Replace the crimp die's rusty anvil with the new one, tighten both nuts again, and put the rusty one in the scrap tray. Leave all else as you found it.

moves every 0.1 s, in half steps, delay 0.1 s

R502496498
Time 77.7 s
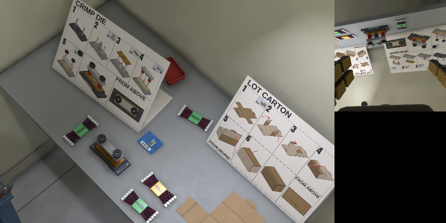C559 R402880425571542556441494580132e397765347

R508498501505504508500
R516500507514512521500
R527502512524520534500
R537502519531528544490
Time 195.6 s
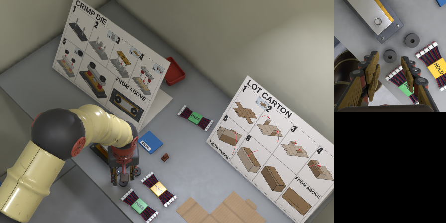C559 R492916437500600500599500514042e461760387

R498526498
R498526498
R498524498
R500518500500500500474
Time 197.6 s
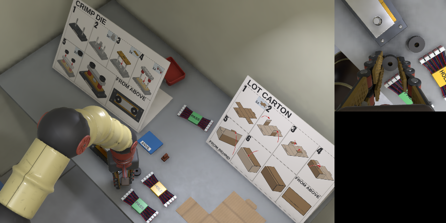C559 R492923437500600500598500520026e463764391

R493448520500442500500
R490448527500436500500
R490452533500436500500
R487456537500436502500
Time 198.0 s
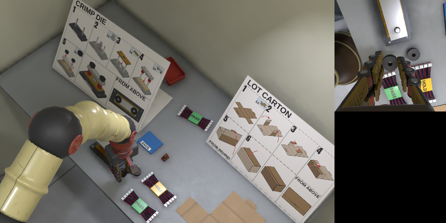C559 R491913441500600500582500557026e459759388

R485458539500438502500
R485466539500442500500
R487472537502446500500
R488484529500456500500
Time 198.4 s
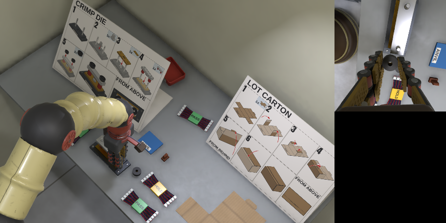C559 R488905450500600500549500587026e455756389

R492494522500468500500
R495502512502482500500
R498504504
R500502498
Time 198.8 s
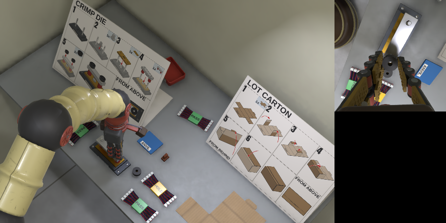C559 R486904455500600500526500597026e454757391

R500498496500500500500
hold
hold
R498500500
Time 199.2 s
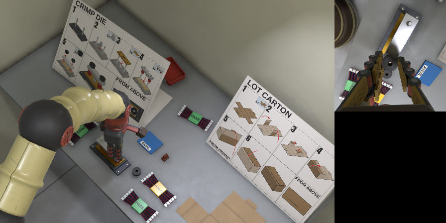C559 R486904455500600500526500597026e454757391

R498504500
R500506498
R500506498
R500506498
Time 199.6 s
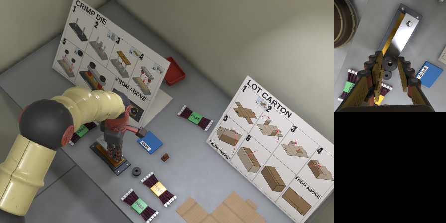C559 R486906455500600500526500597026e455758392

R498506498
R500506498
R500504498
hold
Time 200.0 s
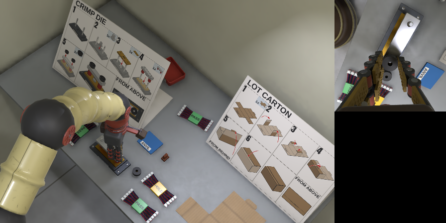C559 R486908455500600500526500597026e455759392

hold
R500500498500542500500
R500500498500586500500
R500500498500608500500
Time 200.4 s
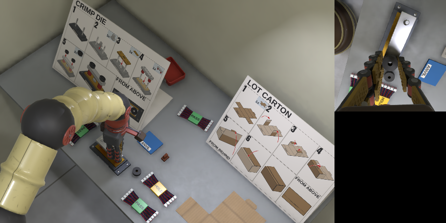C559 R486908455500600500544500590026e455759393

R500500498500610500500
R500500498500610500500
R500500498500610498500
R500500498500610498500
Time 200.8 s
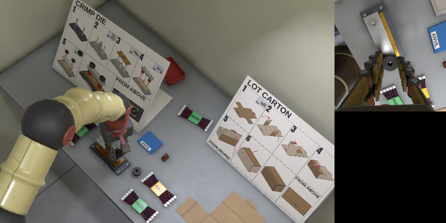C559 R486908455500600500594500533026e455760393

R500500498500610500500
R500500498500610500500
R500500498500610498500
R500500498500610498500
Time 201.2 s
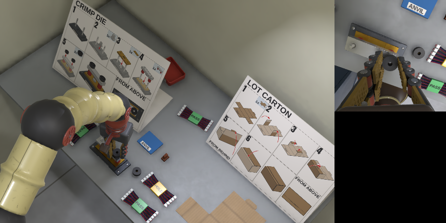C559 R486908455500600500590500457026e455760392

R500500498500610500500
R500500500500608500500
R500500500500608500500
R500500500498610500500
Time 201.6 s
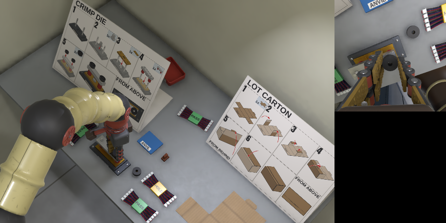C559 R486908455500600500534501406026e455759392

R500500500498610500500
R500500500500610500500
R500500500500610500500
R500500500498610500500
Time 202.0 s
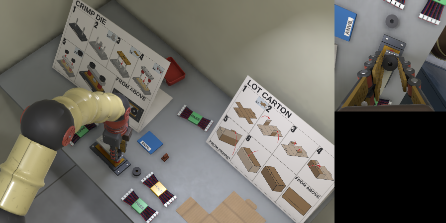C559 R486908455500600501457501410026e455760392

R500500500498610500500
R500500500500610500500
R502500498500610500510
R502500498500610500509
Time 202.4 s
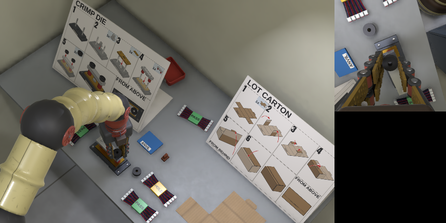C559 R486908455500600500406500466026e455760393

R502500498500602500500
R500500498500566500500
R500498498500518500500
R500496498500458500500
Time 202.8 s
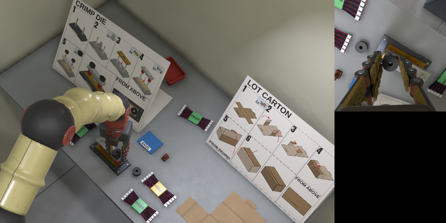C559 R486909455500600500403500523035e455760393

R500494498500412500500
R498496498500388500500
R498496498500384500500
R498496498500384500500
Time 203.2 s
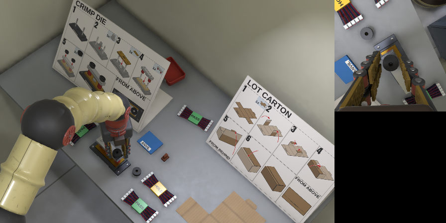C559 R486908455500600500407500462035e455760393

R500494498500384500500
R500496496500384502500
R500496496500384502500
R500496498500384500500
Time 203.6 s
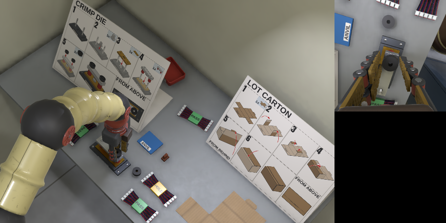C559 R486908455500600500466500406035e455760392

R500496498500384500500
R498496498500384500500
R500498498500384500500
R500498498500384500500
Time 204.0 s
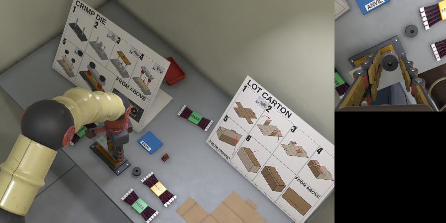C559 R486908455500600500547500412035e455760392

R500498498500384500500
R500496498500384500500
R498496498500384500500
R498496498500384502500
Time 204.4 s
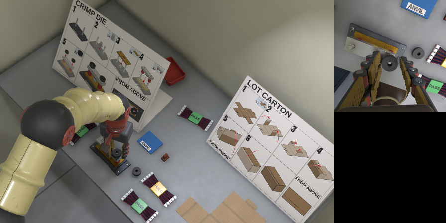C559 R486908455500600500597500476035e455760392

R500496498500384502500
R500496500502384500500
R500498498502384500500
R498498498500384500500
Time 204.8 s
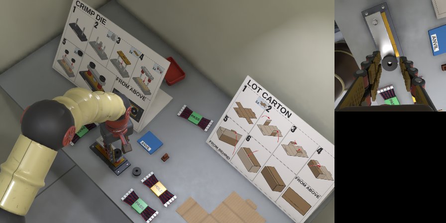C559 R486908455500600500583500556035e455760392

R500496498500384500500
R500496498500384500500
R500496498500384500500
R498498498502384500500
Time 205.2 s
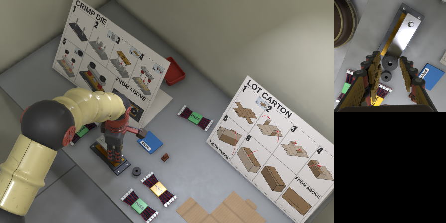C559 R486908455500600500514500599035e455760392

R498498498502384500481
R498496498500384500500
R500496498500392500500
R500498498500430500500
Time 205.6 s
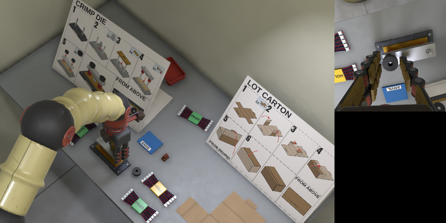C559 R486908455500600500436500577035e455760392

R500498498
hold
hold
hold
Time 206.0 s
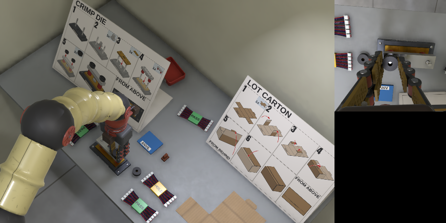C559 R486908455500600500422500562027e455760392

hold
R500496498500546500500
R500496498500592500500
R500496498500614500500
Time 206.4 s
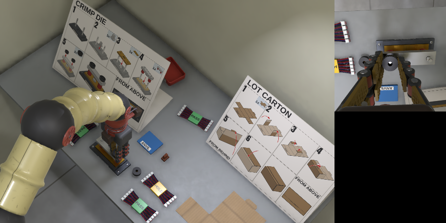C559 R486908455500600500437500577026e455760392

R500496498500616500500
R500496498500616500500
R500496498500616500500
R500496498500616500500
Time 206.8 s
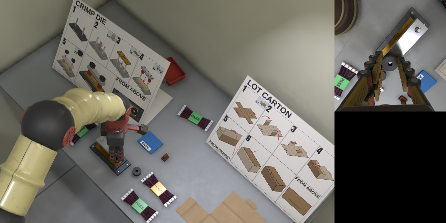C559 R486908455500600500514500599026e455760392

R500496498500616500500
R500496498500616500500
R500496498500616500500
R500496498498616500500
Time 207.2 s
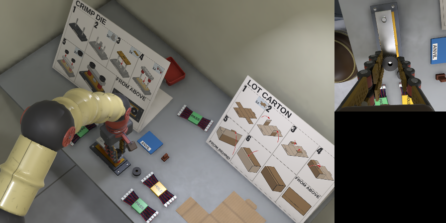C559 R486908455500600501583500556026e455760392

R500496500498616500500
R500496500500616500500
R500496500500616500500
R500496500500618500500
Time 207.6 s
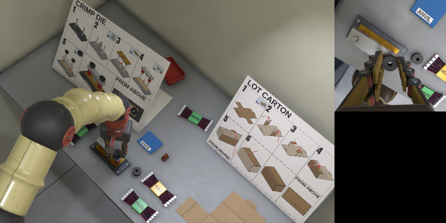C559 R486908455500600500597500476026e455760392

R500496500500618500500
R500496500500616498500
R500496498500616498500
R500496498500616500500
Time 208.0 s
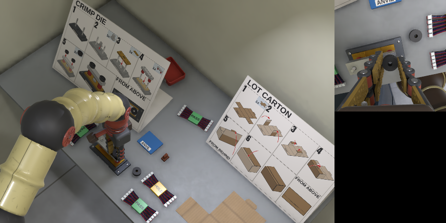C559 R486908455500600500547500412026e455760392

R502496498500616500500
R502496498500616498500
R502496498500616500500
R500496498500616500500
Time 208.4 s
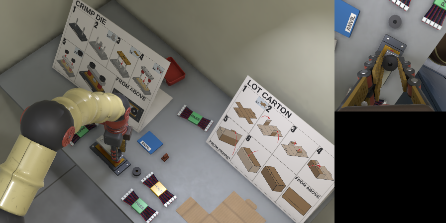C559 R486908455500600500466500406026e455760392

R500496498498616500500
R500496498498616500500
R500496498498616500510
R500496498500616500509
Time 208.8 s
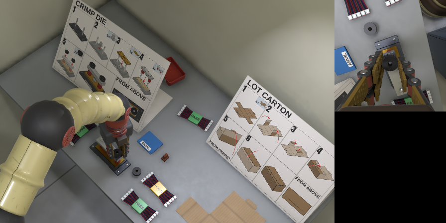C559 R486908455500600500407500463026e455760392

R500496498500608500500
R500496498498570500500
R500496498498520500500
R500498498500458500500
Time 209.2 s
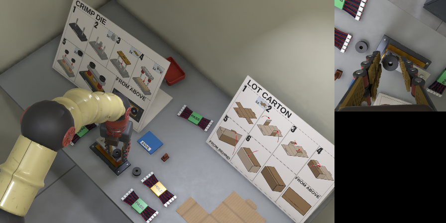C559 R486908455500600500403500523035e455760392

R498498498500412500500
R498496496500388500500
R498496498500384500500
R500496498500384500500
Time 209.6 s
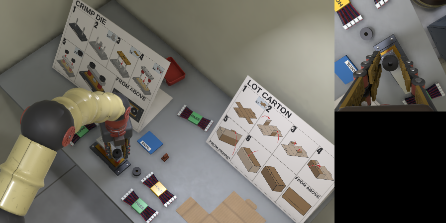C559 R486908455500600500407500462035e455760392

R500498498500384500500
R500496498500384502500
R500496498500384502500
R500496498500384500500
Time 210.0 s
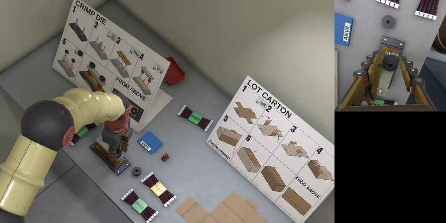C559 R486908455500600500466500406035e455760392

R500498498502384500500
R498496498502384500500
R500496498500384500500
R500496498500384500500
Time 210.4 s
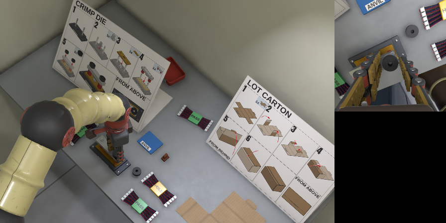C559 R486908455500600500547500412035e455760392

R500498498500384500500
R500498498500384500500
R498496498500384500500
R498496500500384500500
